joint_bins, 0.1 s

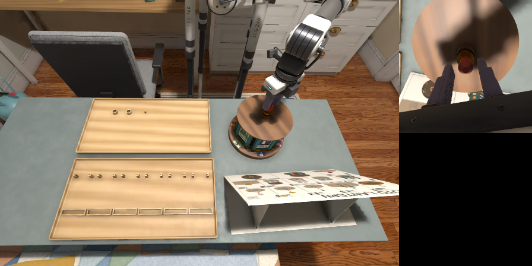R joints -101 99 84 123 79 90 110, 554 247 1005, 0 0 -100, -73 68 0, 35. Torso joints 682. Base. Camera 1018 111 1509, -50 -11 -86, -25 97 2

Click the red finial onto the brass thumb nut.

128 131 124 126 123 131 128 99 128 128 128 128
